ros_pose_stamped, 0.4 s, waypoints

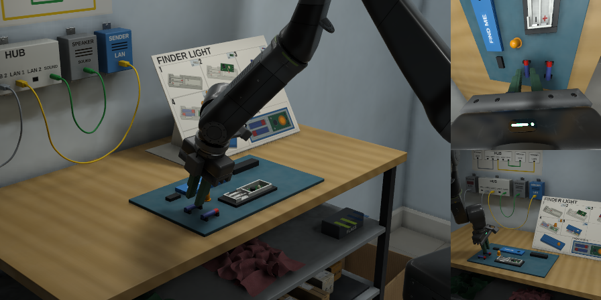R 587 310 44, 33 10 -94, -90 -27 -35, 17. Camera -533 878 602, 82 -47 -34, -50 -87 0
pose: {position: {x: 0.5870, y: 0.3097, z: 0.0440}, orientation: {x: -0.791, y: 0.586, z: -0.104, w: 0.142}}
gripper: {position: 0.0171}

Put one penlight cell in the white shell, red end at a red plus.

pose: {position: {x: 0.5918, y: 0.3119, z: 0.0275}, orientation: {x: -0.789, y: 0.589, z: -0.104, w: 0.141}}
